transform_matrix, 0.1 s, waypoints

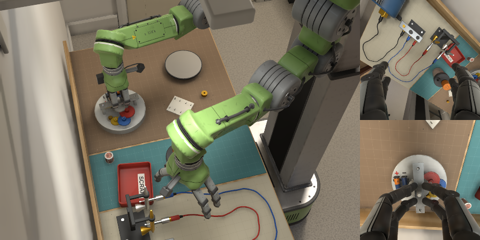R 551 -28 82, 0 0 -100, -9 100 0, 7, tips 19 -12 145, 18 11 145, -18 12 146, -18 -14 146. L 455 415 271, 0 0 -100, 60 -80 0, 126, tips 18 74 147, 18 -74 147, -18 -74 147, -18 74 147. Base. Camera 616 910 1347, -15 -54 -83, -97 26 1
right matrix: -0.996 -0.088 -0.002 0.551 -0.088 0.996 0.002 -0.028 0.002 0.002 -1.000 0.082; gripper: 0.007; thumb: 0.019 -0.012 0.145; index: 0.018 0.011 0.145; middle: -0.018 0.012 0.146; ring: -0.018 -0.014 0.146
left matrix: 0.803 0.596 0.000 0.455 0.596 -0.803 -0.005 0.415 -0.003 0.004 -1.000 0.271; gripper: 0.126; thumb: 0.018 0.074 0.147; index: 0.018 -0.074 0.147; middle: -0.018 -0.074 0.147; ring: -0.018 0.074 0.147
base: 0.000 0.000 0.000

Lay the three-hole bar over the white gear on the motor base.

right matrix: -0.995 -0.099 -0.002 0.552 -0.099 0.995 0.004 -0.029 0.002 0.004 -1.000 0.079; gripper: 0.000; thumb: 0.019 -0.004 0.141; index: 0.018 -0.004 0.138; middle: -0.018 -0.004 0.138; ring: -0.018 0.003 0.138
left matrix: 0.810 0.587 -0.002 0.455 0.587 -0.810 -0.004 0.415 -0.003 0.002 -1.000 0.271
base: 0.000 -0.001 0.000
